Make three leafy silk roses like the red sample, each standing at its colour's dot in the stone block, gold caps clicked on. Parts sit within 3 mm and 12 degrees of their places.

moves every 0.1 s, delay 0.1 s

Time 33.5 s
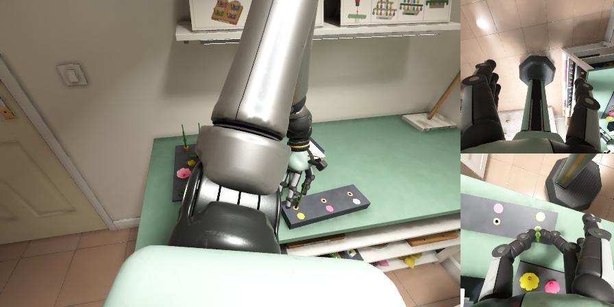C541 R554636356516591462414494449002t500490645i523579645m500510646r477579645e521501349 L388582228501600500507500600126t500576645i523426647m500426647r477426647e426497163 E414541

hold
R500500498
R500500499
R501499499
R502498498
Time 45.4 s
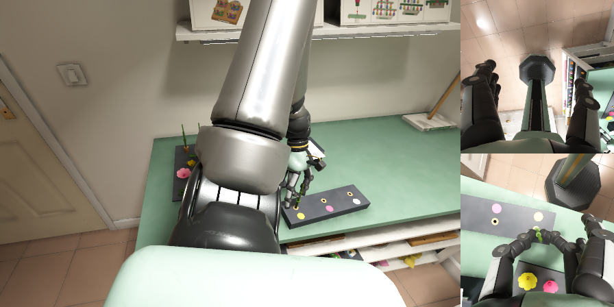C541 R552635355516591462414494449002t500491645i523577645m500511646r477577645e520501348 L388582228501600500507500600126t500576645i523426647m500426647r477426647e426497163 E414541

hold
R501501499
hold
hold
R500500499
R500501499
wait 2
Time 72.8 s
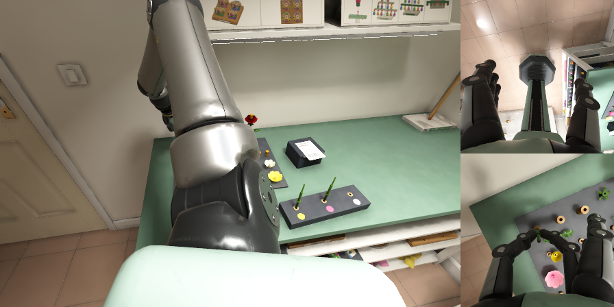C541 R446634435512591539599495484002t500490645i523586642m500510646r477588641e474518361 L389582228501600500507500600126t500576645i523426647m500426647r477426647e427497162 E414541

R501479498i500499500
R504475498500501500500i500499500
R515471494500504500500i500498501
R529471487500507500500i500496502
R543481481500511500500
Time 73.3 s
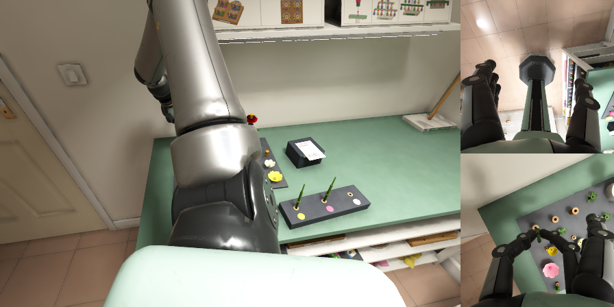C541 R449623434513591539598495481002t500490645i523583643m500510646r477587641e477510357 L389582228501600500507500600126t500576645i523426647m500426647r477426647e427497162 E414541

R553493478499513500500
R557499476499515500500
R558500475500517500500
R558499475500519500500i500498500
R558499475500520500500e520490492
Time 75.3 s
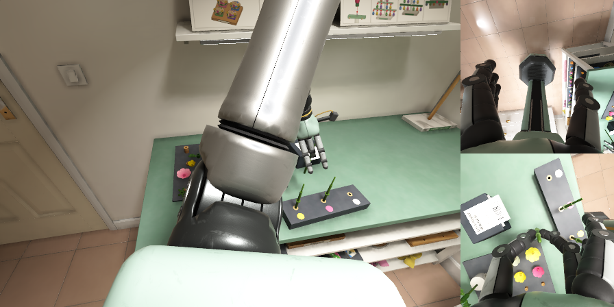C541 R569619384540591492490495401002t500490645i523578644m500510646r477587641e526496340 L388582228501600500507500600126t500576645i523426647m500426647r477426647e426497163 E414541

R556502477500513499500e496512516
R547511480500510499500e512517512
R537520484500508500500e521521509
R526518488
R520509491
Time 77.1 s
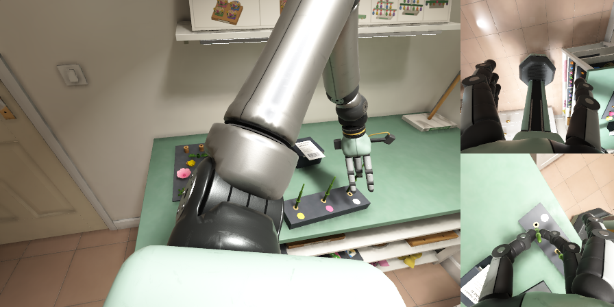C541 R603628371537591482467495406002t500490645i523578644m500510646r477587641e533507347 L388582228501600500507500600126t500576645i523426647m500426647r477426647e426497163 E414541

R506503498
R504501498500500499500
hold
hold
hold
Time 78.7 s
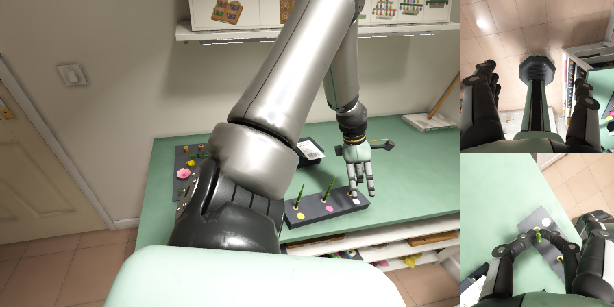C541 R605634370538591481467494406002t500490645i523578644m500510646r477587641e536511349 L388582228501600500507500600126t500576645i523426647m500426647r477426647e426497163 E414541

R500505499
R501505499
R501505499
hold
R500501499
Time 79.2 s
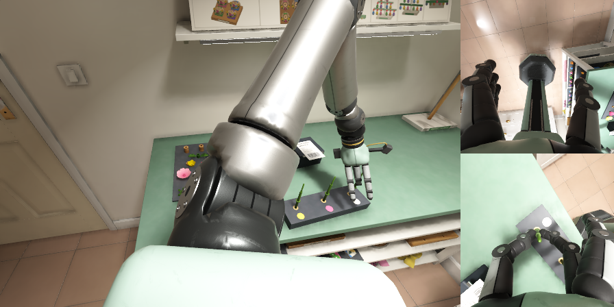C541 R605637370538591481467494406002t500490645i523578644m500510646r477587641e537513350 L388582228501600500507500600126t500576645i523426647m500426647r477426647e426497163 E414541

R500501499
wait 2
Rt500506498m500490496
Rt500499500m500499500
Rm500501500
hold
Rt500499500m500501500
R501500499t500498500i500502499r500501499
Rt500494500i500503499m500504500r500502499
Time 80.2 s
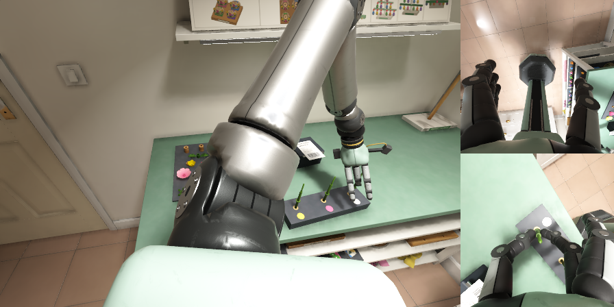C541 R605637370538591481467494406007t500488645i523578644m500513647r477587641e537514350 L388582228501600500507500600126t500576645i523426647m500426647r477426647e426497163 E414541

Rt500490500i500513493m500508500r500508494
Rt500491500i500516491m500508500r500509493
Ri500516490m500505500r500508494
Ri500511492r500509493
Ri500507494
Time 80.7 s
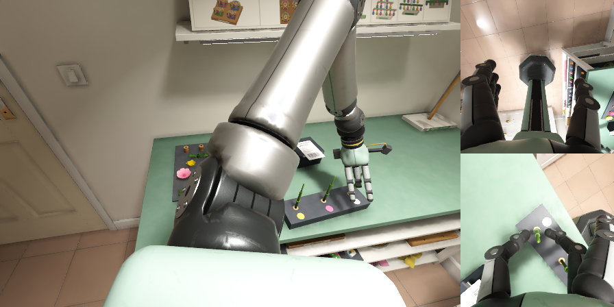C541 R605637370538591481467494406024t500479645i523597634m500520647r477597634e537514351 L388582228501600500507500600126t500576645i523426647m500426647r477426647e426497163 E414541

Rt500499500
Ri500503498r500502498
hold
hold
R495488501r500502498
R489475503t500502500m500498500r500502498
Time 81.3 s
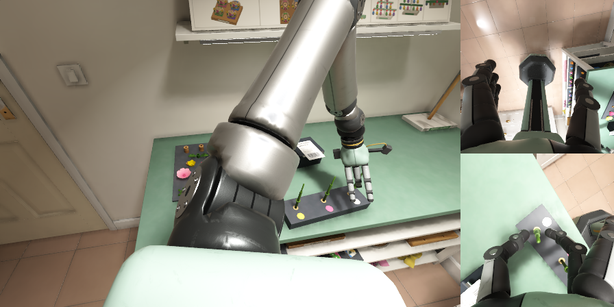C541 R605637370538591481467494406026t500478645i523602629m500521647r477601631e537514350 L388582228501600500507500600126t500576645i523426647m500426647r477426647e426497163 E414541

R479462506t500504499i500499501m500494498
R469458508t500502500i500500499m500499500
R456465511r500503497
R445477512500500501500i500501499
R439490513
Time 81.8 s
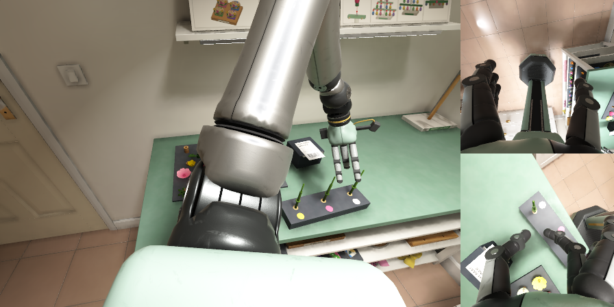C541 R588618375538590481467494406021t500480645i523602629m500519646r477600631e524500346 L388582228501600500507500600126t500576645i523426647m500426647r477426647e426497163 E414541

R437497513r500504497
R437503512500501501500
R437506512500500501500r500502498e483497502
R437509512500497501500
R438513511500493500500
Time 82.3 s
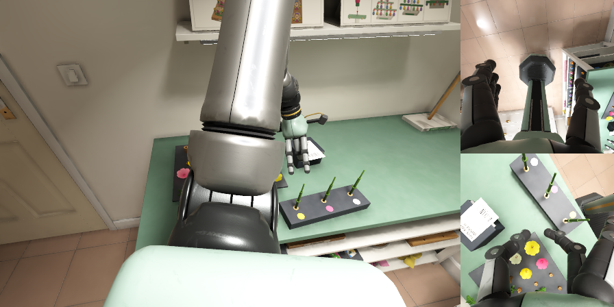C541 R553619382538591482468494405022t500480645i523603629m500519647r477603629e510494345 L388582228501600499507500600126t500576645i523426647m500426647r477426647e427497163 E414541

R439517510500487499500
R438519511500480498500
R439519510500475497500
R439520510500471497500
R441519510501469497500
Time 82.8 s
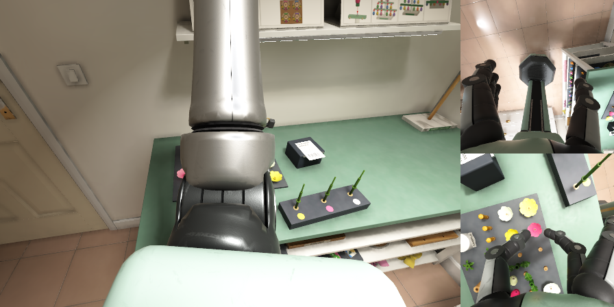C541 R520628388546589496502494400022t500480645i523603629m500519647r477603629e496498350 L389582228501600499507500600126t500576645i523426647m500426647r477426647e427497163 E414541

R440519509501469498500
R440520509502471498500
R441520509502474498500e464520507
R447519509502479499500e465521506
R455519507502485499500
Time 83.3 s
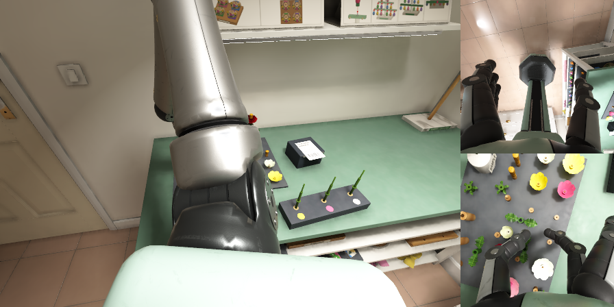C541 R488639394545586522552495415022t500480645i523603629m500519647r477603629e478506355 L389582228501600500507500600126t500576645i523426647m500426647r477426647e427497163 E414541

R470519505501491500500
R488516502
R497510500
R500504499
hold
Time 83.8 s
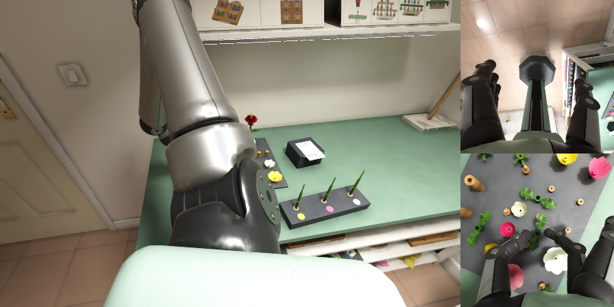C541 R477648396543586528561495421022t500480645i523603629m500519647r477603629e469516358 L389582228501600500507500600126t500576645i523426647m500426647r477426647e427497162 E414541

hold
hold
hold
hold
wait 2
R501504500500504500500
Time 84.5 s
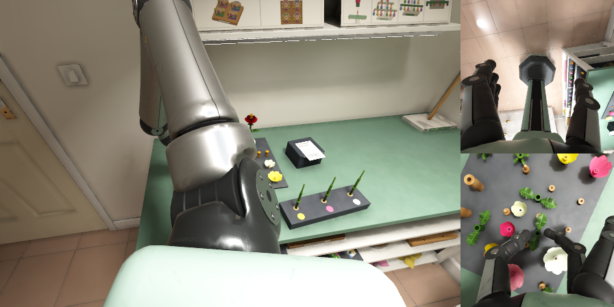C541 R477648396543586528561496421022t500480645i523603629m500519647r477603629e469516358 L389582228501600500507500600126t500576645i523426647m500426647r477426647e427497163 E414541

R501509500501507500500
R501514500501507500500
R501516500500504500500
R501515499
R501513499
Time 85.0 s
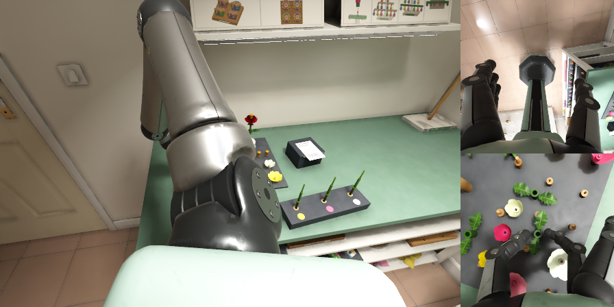C541 R477655397546586524553496416022t500480645i523603629m500519647r477603629e468522361 L389582228501600500507500600126t500576645i523426647m500426647r477426647e427497163 E414541

R500508499
R501503499t500502500m500498500
Rt500505500m500495500
Rt500505500
Rt500505500m500495500
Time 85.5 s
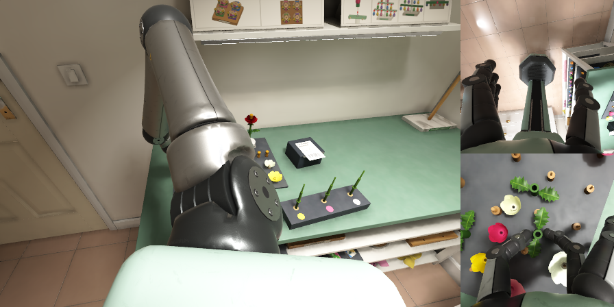C541 R477658397545586525554496416017t500482645i523603629m500516647r477603629e468526363 L389582228501600500507500600126t500576645i523426647m500426647r477426647e427497163 E414541

Rt500505500m500495500
Rt500506500m500499500
R501500499t500503499i500499501m500495498r500499501
R501500499t500507497i500495504m500489495r500495504
Rt500510495i500494505m500483492r500494505
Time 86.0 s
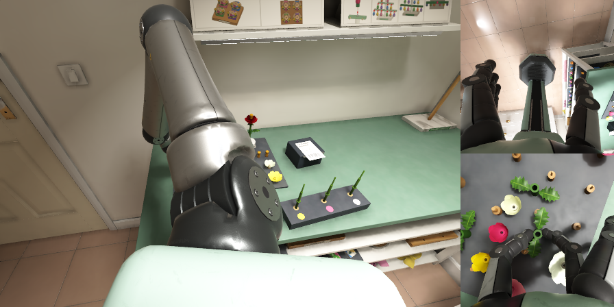C541 R477658397545586525554496416012t500485646i523602629m500514647r477602629e468526363 L389582228501600500507500600126t500576645i523426647m500426647r477426647e427497163 E414541

Ri500494505r500494505
Rt500511495i500494505m500484493r500494505
Ri500494505r500494505
Rt500509497i500493505m500486495r500493505
Rt500505498i500493504m500491497r500493504
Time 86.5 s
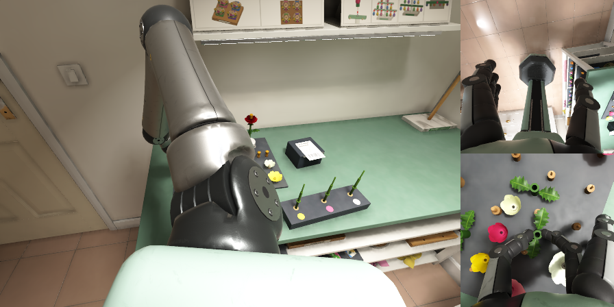C541 R477658397545586525554496416010t500486645i523593637m500513646r477593637e468526363 L389582228501600500507500600126t500576645i523426647m500426647r477426647e427497163 E414541

Ri500497502m500492497r500497502
Rt500506498i500496502m500490497r500496502
Rt500505498i500495503m500492497r500495503
R501495499i500497502r500497501
R501489499500501500500t500506498i500497501m500490497r500497501
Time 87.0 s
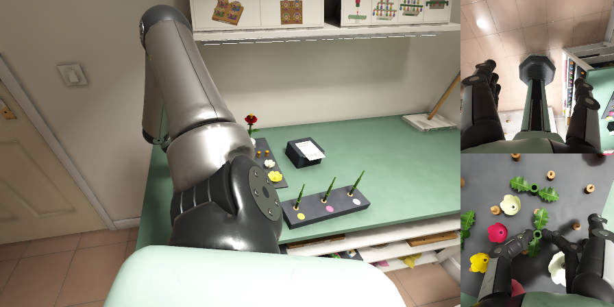C541 R477658397545586524554496416011t500485645i523585642m500513646r477586641e468526363 L389582228501600500507500600126t500576645i523426647m500426647r477426647e427497163 E414541

R503480499500503500500t500505498m500492497r500497501
R507473497500507500500i500499500e505480492
R520471492500518501500r500500501e515479494
R534473487499529502500r500501500e526481498
R540478486499535502500m500491497
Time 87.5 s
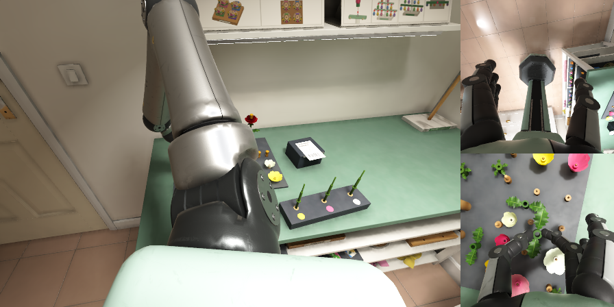C541 R483647394548586515536496407011t500485645i523583643m500513646r477583643e472517360 L389582228501600500507500600126t500576645i523426647m500426647r477426647e427497163 E414541

R537483488499536502500t500507497i500499501m500490496
R535486488499537502500t500508497i500497501m500488495r500498501
R532486488500537501500t500507497i500496502m500490496r500497501
R532486489500538501500t500505498i500498501m500492497r500498501
R530487490500537502500i500502499
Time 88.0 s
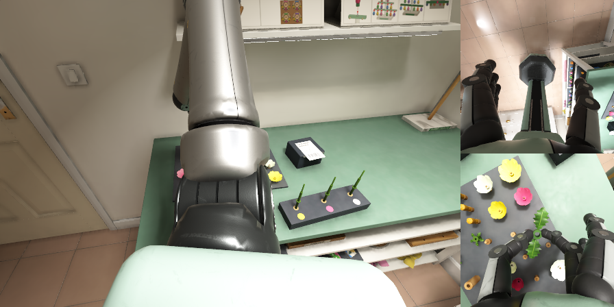C541 R501638387544588482469496405010t500485645i523580644m500513646r477581644e490511360 L389582228501600500507500600126t500576645i523426647m500426647r477426647e427497163 E414541

R530488490500537502500r500502499
R530488490501536502500i500503498
R529488489501536501500
R529488488501537501500
R530488489501537501500i500501500r500501499
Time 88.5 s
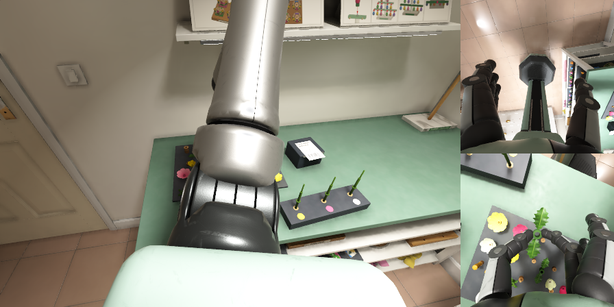C541 R516632382520589460415495447010t500485645i523583642m500513646r477583643e510508357 L389582228501600500507500600126t500576645i523426647m500426647r477426647e427497163 E414541

R530488488502536501500
R530488488502537501500
R529488487502535501500
R524491490501527500500
R516493493500517500500
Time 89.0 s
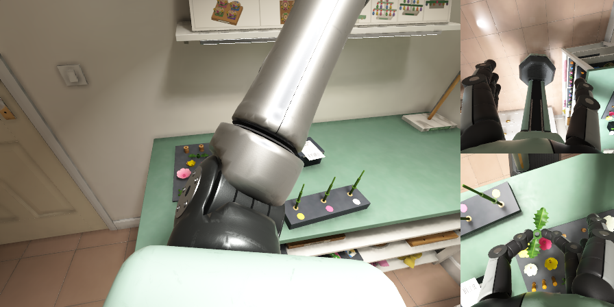C541 R529626377493591459400495506010t500485645i523584642m500513646r477583642e536506345 L388582228501600500507500600126t500576645i523426647m500426647r477426647e426497163 E414541

R511495495500513500500
R511495495501512500500e509497488
R512496495501512500500e492487493
R515494494501514500500e473478499
R520490491501518499500e468478501
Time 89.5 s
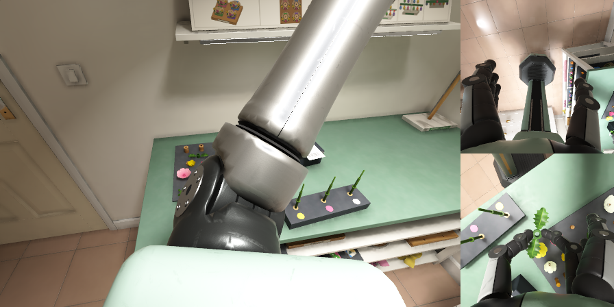C541 R536624374481591464407495536010t500485645i523584642m500513646r477584642e541504338 L388582228501600500507500600126t500576645i523426647m500426647r477426647e426497163 E414541

R524488488501522499500t500506498m500491497e477484499
R529487487502525500500t500507497i500498501m500490496r500498501e488490497
R537488484502527500500i500496502m500489496r500496502e498496496
R540490482502525500500t500506498i500496502m500491497e506500496
R532496486501515500500t500505499i500499500m500492498r500499501e511504497
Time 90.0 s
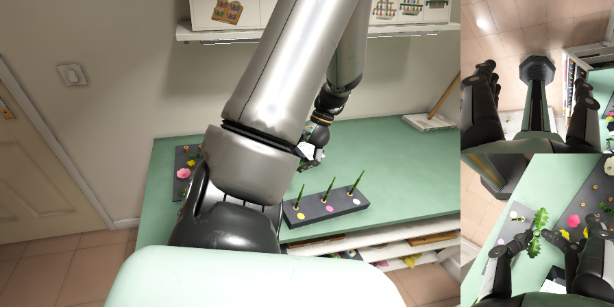C541 R551618368470592477431496572010t500485645i523582643m500513646r477581643e531496337 L388582228501600500507500600126t500576645i523426647m500426647r477426647e426497163 E414541

R522501491501506500500i500501499m500492497r500502499e511506499
R511503495i500502499
R504501498500500500500i500503499r500502499
Rr500502499
Rt500506498
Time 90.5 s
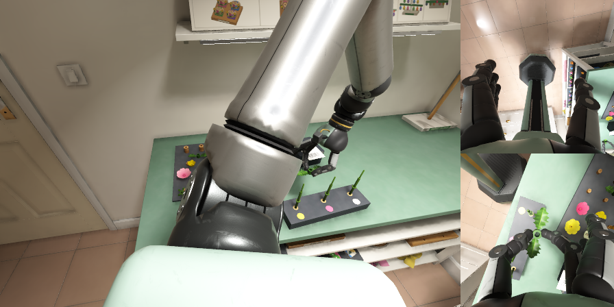C541 R559618365467593481438495578011t500485645i523583643m500513647r477583643e535498336 L388582228501600500507500600126t500576645i523426647m500426647r477426647e426497163 E414541

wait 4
R501499499
hold
hold
R495499490500500501500
R489500482e491494500
R487500479500500501500e488494502
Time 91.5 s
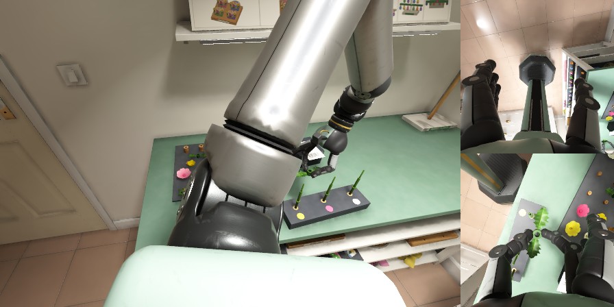C541 R557618362467592480438494578011t500485645i523584642m500513647r477584642e534497336 L388582228501600500507500600126t500576645i523426647m500426647r477426647e426497163 E414541

R489500480e489496503
R493499487499501501500e492498503
R497499493e494501505
R500501497500500501500e496503506
R501503498e497504506
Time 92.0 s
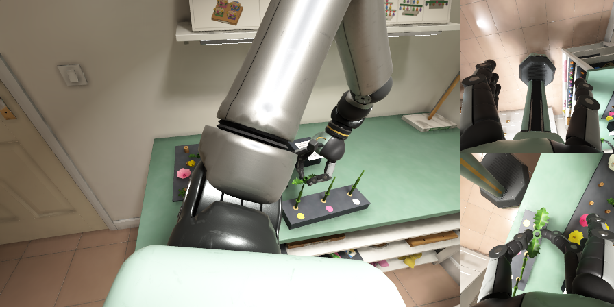C541 R553619356466592480439494579011t500485645i523584642m500513647r477584642e529495338 L388582228501600500507500600126t500576645i523426647m500426647r477426647e426497163 E414541

R501506499
R501511499
R501515499
R501517499
R501513499
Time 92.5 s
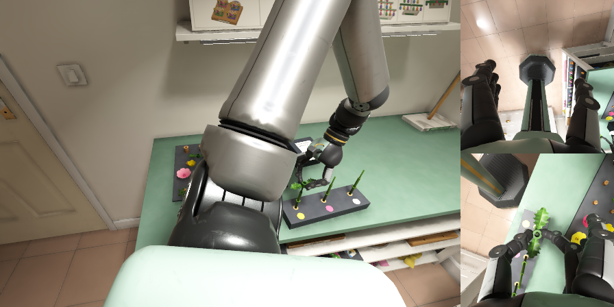C541 R553624355465592480439494579011t500485645i523584642m500513647r477584642e530498341 L388582228501600500507500600126t500576645i523426647m500426647r477426647e426497163 E414541

R500510499
R501505499
R501502499
hold
R501500499
hold
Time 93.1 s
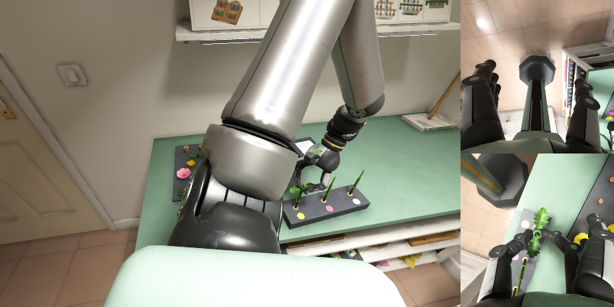C541 R553628355465592480439494579011t500485645i523584642m500513647r477584642e532501343 L388582228501600500507500600126t500576645i523426647m500426647r477426647e426497163 E414541

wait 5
R500500499
hold
R500501498
R501502498
R501503499m500493498
R501504499e504502500
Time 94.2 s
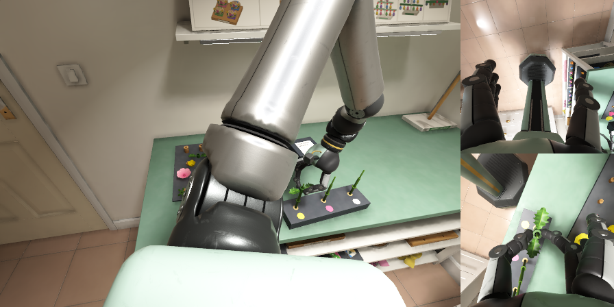C541 R553629355465592480439494579011t500485645i523584642m500513647r477584642e532502343 L388582228501600500507500600126t500576645i523426647m500426647r477426647e426497163 E414541

R501505499e505502500
R501505499e504502500
R501505499e503503500
R500505499e503503500
R501505499e504503500
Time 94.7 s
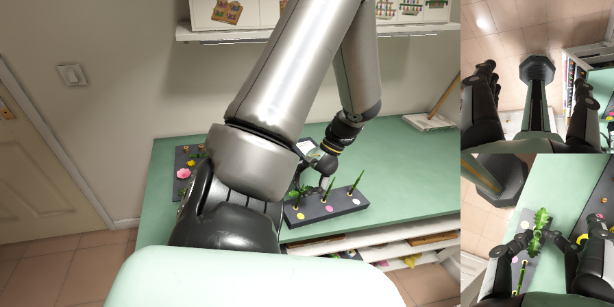C541 R553632355465592480439494579011t500485645i523584642m500514647r477584642e535503343 L388582228501600500507500600126t500576645i523426647m500426647r477426647e426497163 E414541

R501505499e504503501
R501505499e504503501
R501505499e504503500
R501505499e504503500
R500505499e504503500
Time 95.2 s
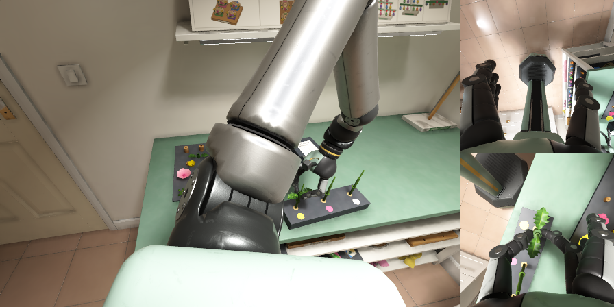C541 R553635355465592480439494579011t500485645i523584642m500514647r477584642e537505343 L388582228501600500507500600126t500576645i523426647m500426647r477426647e426497163 E414541

R500505499e504503500
R501505499e504503500
R501504499e504503500
R501504499e504503500
R501505499e504503500
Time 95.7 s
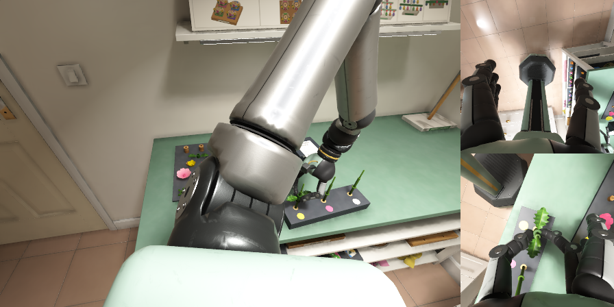C541 R553638355465592480439494579011t500485645i523584642m500514647r477584642e539506343 L388582228501600500507500600126t500576645i523426647m500426647r477426647e426497163 E414541

R501505499e504504500
R501505499e504504500
R501504499e503503500
Re502501500
hold
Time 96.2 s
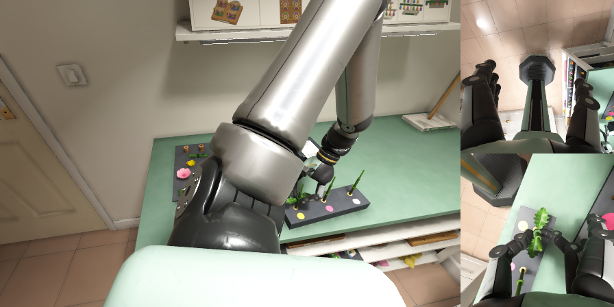C541 R553641355465592480439494579011t500485645i523584642m500514647r477584642e541508343 L388582228501600500507500600126t500576645i523426647m500426647r477426647e426497163 E414541

hold
hold
Rt500503499m500496499
Rt500501500m500499500
Rt500499500m500501500
